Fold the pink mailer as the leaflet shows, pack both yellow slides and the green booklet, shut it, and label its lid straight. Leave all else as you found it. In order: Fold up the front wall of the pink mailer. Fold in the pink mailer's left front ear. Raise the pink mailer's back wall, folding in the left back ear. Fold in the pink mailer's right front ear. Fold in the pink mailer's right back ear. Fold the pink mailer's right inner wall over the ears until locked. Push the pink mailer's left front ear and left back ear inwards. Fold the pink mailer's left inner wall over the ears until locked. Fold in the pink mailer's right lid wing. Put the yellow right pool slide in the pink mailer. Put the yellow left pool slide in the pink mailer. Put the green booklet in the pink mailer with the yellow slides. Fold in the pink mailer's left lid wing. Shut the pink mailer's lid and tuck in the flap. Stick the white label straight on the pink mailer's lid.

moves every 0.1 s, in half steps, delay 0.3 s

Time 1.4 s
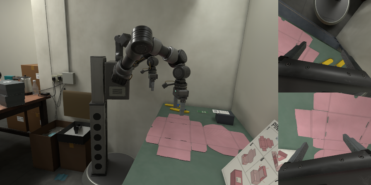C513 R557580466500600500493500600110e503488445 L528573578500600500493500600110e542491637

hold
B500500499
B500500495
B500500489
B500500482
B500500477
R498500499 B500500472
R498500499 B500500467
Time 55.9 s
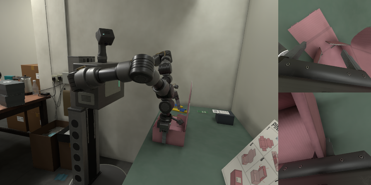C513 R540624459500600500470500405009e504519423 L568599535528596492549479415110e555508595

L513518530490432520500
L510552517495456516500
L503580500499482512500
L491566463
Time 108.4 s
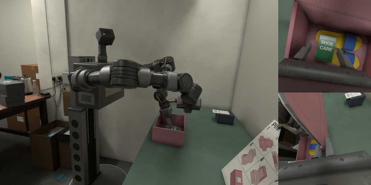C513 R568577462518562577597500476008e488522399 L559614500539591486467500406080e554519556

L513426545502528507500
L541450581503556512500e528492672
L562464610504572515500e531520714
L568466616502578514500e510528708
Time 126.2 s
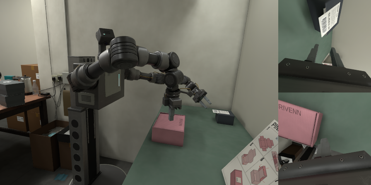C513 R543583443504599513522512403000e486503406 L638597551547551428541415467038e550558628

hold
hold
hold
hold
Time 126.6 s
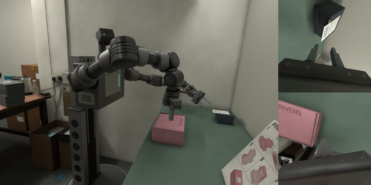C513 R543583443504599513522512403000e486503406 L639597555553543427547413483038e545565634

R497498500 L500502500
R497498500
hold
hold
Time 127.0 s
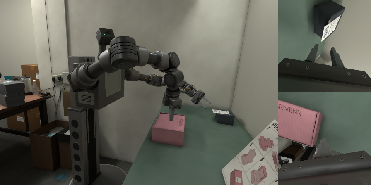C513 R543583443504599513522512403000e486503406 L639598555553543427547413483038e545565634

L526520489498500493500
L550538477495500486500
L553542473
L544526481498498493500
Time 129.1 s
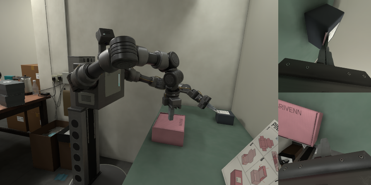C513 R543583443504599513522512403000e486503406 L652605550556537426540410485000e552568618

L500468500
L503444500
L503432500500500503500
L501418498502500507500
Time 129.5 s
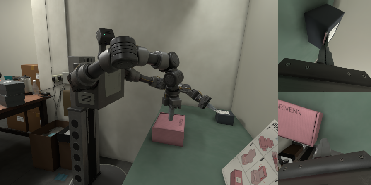C513 R543583443504599513522512403000e486503406 L652604550556537426541410485000e552568618

L497408498506500512500
L487404490511502516500
L474412475517502520500
L449442439534506525500
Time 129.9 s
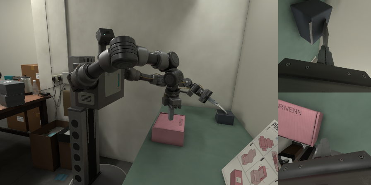C513 R543583443504599513522512403000e486503406 L652588550555541427544412484000e554558620

L426472406548508529500
L413490386555510529500
L406492386554510528500e521404370
L392492404536504522500
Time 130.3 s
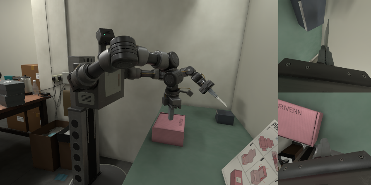C513 R543583443504599513522512403000e486503406 L643575540545562436556424466000e558542612

L378492426512498514500
L369496444494492508500e495514544
L367498450484490505500e493520552
L364498447481490506500e494518541
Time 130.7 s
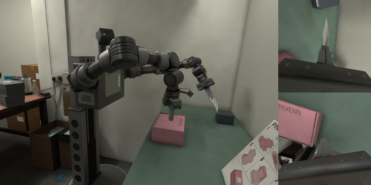C513 R543583442504599513522512403000e486503406 L623574520533581452564444448000e560531597

L361498442480490507500e496512525
L360496439481490506500e498500509
L361496442481490506500e502496491
L359494444481492506500e502478477
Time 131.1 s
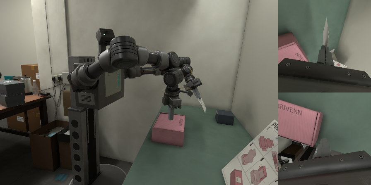C513 R543583443504599513522512403000e486503406 L598573511534577446569441459000e559534605

L362496443480492507500e504472458
L378504436484492505500e505464436
L395516426486494505500e505466411
L421528415e504482392
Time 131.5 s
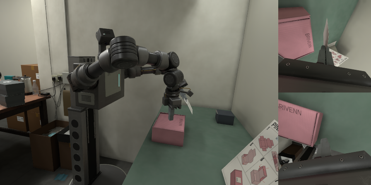C513 R543583443504599513522512403000e486503406 L571572501536571440573438472000e560530601

L442536414e501500393
L467526440
hold
L497500498
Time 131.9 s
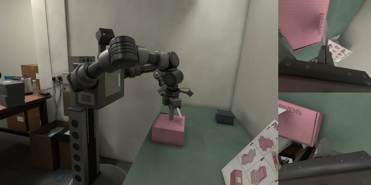C513 R543583443504599513522512403000e486503406 L556575488537568437575438477000e560526588

hold
hold
R539520522510516513500 L500512500
R570536543520528523500 L500524500
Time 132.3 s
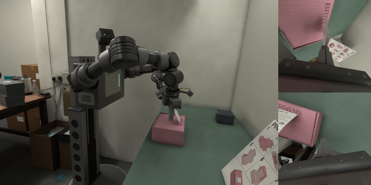C513 R543583443504599513522512403000e486503406 L553578483537568436575438477000e560527578

R566534542517524520500 L503530502
R533516523 L505526504
R505500504 L485522504
R494496498501500498500 L466526505
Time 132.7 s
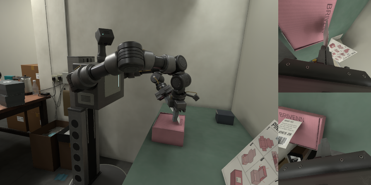C513 R552588449496597522508522403000e496509415 L553582483536568437575438477000e560530578

R497498498 L461534508
R502502507 L470540510
R510508540 L476542509
R514514578 L475544506
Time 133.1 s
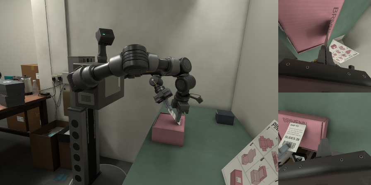C513 R553588449496597523507523403000e496509416 L548587484537568436575438477000e561533576

R516518605 L478546506
R518518609 L485544506
R518518609 L492530504
R517520603
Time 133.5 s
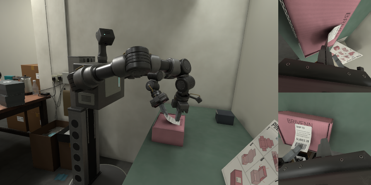C513 R555590461496597523507523403000e501511422 L544595485536568436575438477000e561539574

R511528581
R507536553
R505542524 L500500500
R502540507
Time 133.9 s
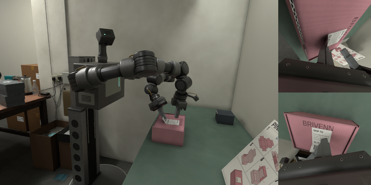C513 R559595481495597523507523403000e508515435 L543599486536568436575438477000e560543573

R500532500
R498524499
R500514500
hold
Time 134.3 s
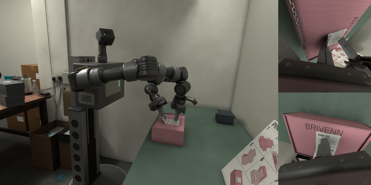C513 R559602484495597523507523403000e510520436 L543599486536568436575438477000e560543574

hold
L500502500500500500526
hold
L500500500
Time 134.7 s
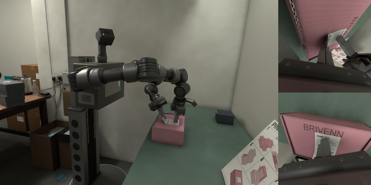C513 R559603484496597523507523403000e510521436 L543599486537568436575438477000e561543574

hold
hold
hold
hold
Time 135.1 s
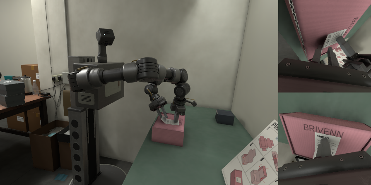C513 R559603484496597523507523403000e510521436 L543599486537568436575438477026e561543574

hold
L499500502500500503500
L488494506503500512500
L476484515506500522500
L477468530508500529500
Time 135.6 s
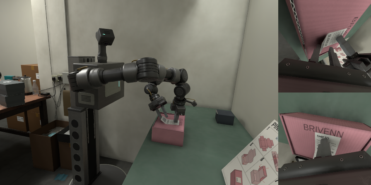C513 R559603484496597523507523403000e510521436 L543599486536568436576439477026e561543574

L486456545510500530500
L498446559510502530500
L510444570509506527500e496452602
L527446591509510527500
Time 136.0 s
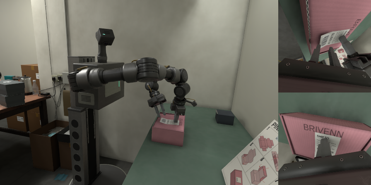C513 R559603484496597523507523403000e510521436 L539594491524576440585453475026e561535579

L544448608511516526500
L552452620512518527500
R500504500497500500500 L554452621512520527500
R498498499491502498500 L554452618511518526500
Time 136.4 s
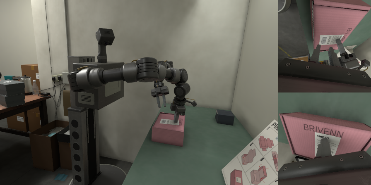C513 R559603484496597523507523403000e510521436 L543583507507583445590470467026e559529602

R497490500482502494500 L550454610510518523500e461458578
R494484501477502490500 L532468577508512516500e472460547
R488480503477502490500 L513484535e487474518
R463488509485502494500
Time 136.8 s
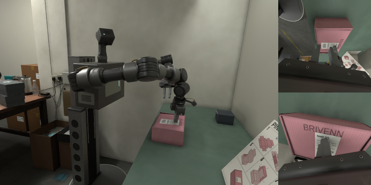C513 R559603484497598519506520402000e510520437 L552575527489586451589486456026e554527620

R442500514
R450512513
R476516505e499504492
R496520502
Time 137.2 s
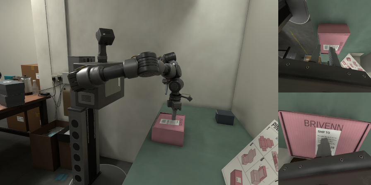C513 R553600486502600506506506400000e510515439 L555572534483587453587492452026e551522626

R499516502
R493496502
R485476504
R459480511
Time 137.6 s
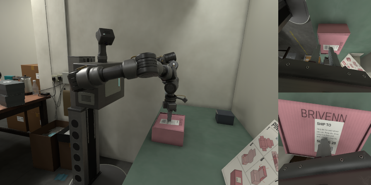C513 R550603486502600507506506400000e509516438 L555572534483587454587492452026e551521626

R440494517
R450510513
R478516506
R496520502
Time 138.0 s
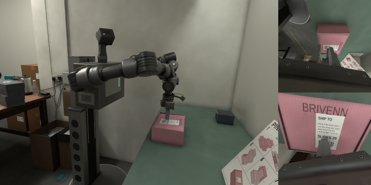C513 R545601488502600507506506400000e509514437 L555572534483587454587492452026e551521626

R500516500
R500496500
R500474500
R500458500
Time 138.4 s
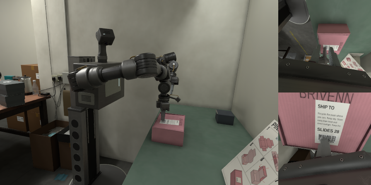C513 R541604489502600507506507400000e509516435 L555572534483587454587492452026e551521626

R498458499
R500472500
hold
R500498500
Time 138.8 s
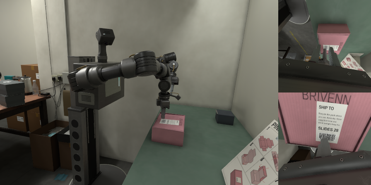C513 R541599489502600507506507400000e508514435 L555572534483587454587492452026e551521626

hold
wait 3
R500500497
hold
hold
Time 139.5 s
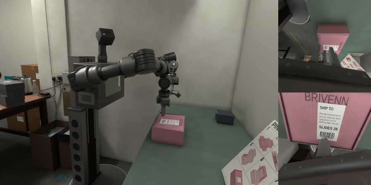C513 R541596489502600507506507400000e507511435 L555572534483587454587492452026e551521626

hold
R505474461500504500540e477460480 L500500500500500500534
R510448420500508500540e459440454
R512428394502510501540e447438437
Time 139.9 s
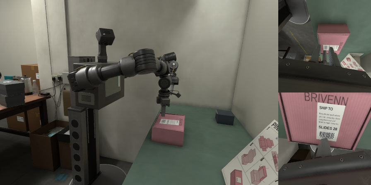C513 R541596489502600507506507400000e507511435 L555572534483587454587492452026e551521626

R509430392502510501540
R512430391500510503540e447450450
R512430394499510502532e446444462
R512430394499510502500e449448471
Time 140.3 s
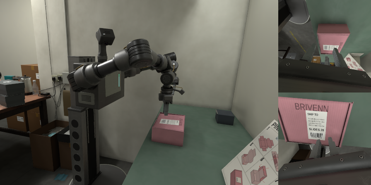C513 R542585472502600507500507400038e498501424 L555572534483587454587492452060e551522626

R509434402500510500500
R506456432
R503482470
hold
